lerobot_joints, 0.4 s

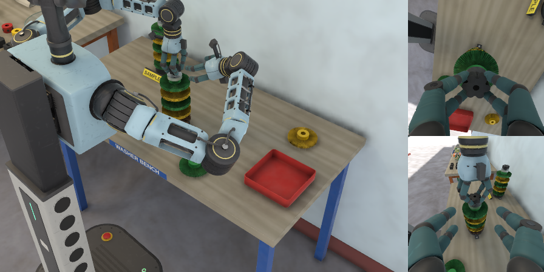R joints 45 59 -34 108 121 -70 38, 464 -131 325, 6 88 -47, 100 -6 0, 68, tips 19 -42 131, 19 42 131, -19 42 131, -19 -42 131. L joints 105 15 -97 86 105 -88 -91, 468 1 264, 0 0 -100, 94 33 0, 23, tips 19 21 129, 19 -18 130, -19 -20 130, -19 18 130. Torso joints 674. Base. Camera -528 -1114 1244, 54 53 -66, 69 -72 0
{"right_j1.pos": 45.0, "right_j2.pos": 59.4, "right_j3.pos": -33.5, "right_j4.pos": 107.7, "right_j5.pos": 121.3, "right_j6.pos": -69.6, "right_j7.pos": 38.0, "right_grip.pos": 61, "right_thumb_x.pos": 18.6, "right_thumb_y.pos": -41.7, "right_thumb_z.pos": 131.1, "right_index_x.pos": 18.6, "right_index_y.pos": 42.3, "right_index_z.pos": 130.9, "right_middle_x.pos": -18.6, "right_middle_y.pos": 42.3, "right_middle_z.pos": 130.9, "right_ring_x.pos": -18.6, "right_ring_y.pos": -41.9, "right_ring_z.pos": 131.5, "left_j1.pos": 104.9, "left_j2.pos": 14.6, "left_j3.pos": -97.1, "left_j4.pos": 85.5, "left_j5.pos": 104.5, "left_j6.pos": -88.0, "left_j7.pos": -91.0, "left_grip.pos": 20, "left_thumb_x.pos": 19.1, "left_thumb_y.pos": 20.6, "left_thumb_z.pos": 129.5, "left_index_x.pos": 18.6, "left_index_y.pos": -18.3, "left_index_z.pos": 129.8, "left_middle_x.pos": -18.6, "left_middle_y.pos": -19.9, "left_middle_z.pos": 129.9, "left_ring_x.pos": -18.6, "left_ring_y.pos": 18.4, "left_ring_z.pos": 130.0, "t1.pos": 674.0, "forward.pos": 0.0, "left.pos": 0.0, "turn_left.pos": 0.0}

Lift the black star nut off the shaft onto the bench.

{"right_j1.pos": 45.0, "right_j2.pos": 59.5, "right_j3.pos": -33.5, "right_j4.pos": 107.8, "right_j5.pos": 121.3, "right_j6.pos": -69.6, "right_j7.pos": 38.1, "right_grip.pos": 61, "right_thumb_x.pos": 18.6, "right_thumb_y.pos": -42.5, "right_thumb_z.pos": 131.2, "right_index_x.pos": 18.6, "right_index_y.pos": 41.7, "right_index_z.pos": 131.6, "right_middle_x.pos": -18.6, "right_middle_y.pos": 41.7, "right_middle_z.pos": 131.6, "right_ring_x.pos": -18.6, "right_ring_y.pos": -41.7, "right_ring_z.pos": 131.6, "left_j1.pos": 108.9, "left_j2.pos": 14.1, "left_j3.pos": -101.8, "left_j4.pos": 85.7, "left_j5.pos": 108.7, "left_j6.pos": -84.6, "left_j7.pos": -30.1, "left_grip.pos": 7, "left_thumb_x.pos": 19.0, "left_thumb_y.pos": -5.5, "left_thumb_z.pos": 117.2, "left_index_x.pos": 18.6, "left_index_y.pos": 21.1, "left_index_z.pos": 104.0, "left_middle_x.pos": -18.6, "left_middle_y.pos": 19.8, "left_middle_z.pos": 104.2, "left_ring_x.pos": -18.6, "left_ring_y.pos": -20.3, "left_ring_z.pos": 105.1, "t1.pos": 673.6, "forward.pos": -0.1, "left.pos": -0.2, "turn_left.pos": 0.0}
